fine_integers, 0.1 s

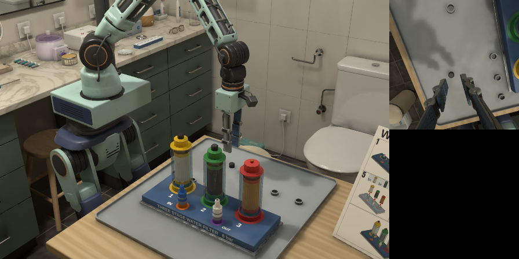R 497 88 100, 0 0 -100, 0 -100 0, 33. Base. Camera 1167 -946 794, -55 70 -47, 79 61 -2
49682,8835,9951,31394,-46,46,3252,0,0,0

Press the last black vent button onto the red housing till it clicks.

49366,9672,7251,31433,-35,82,3252,-6,-4,0
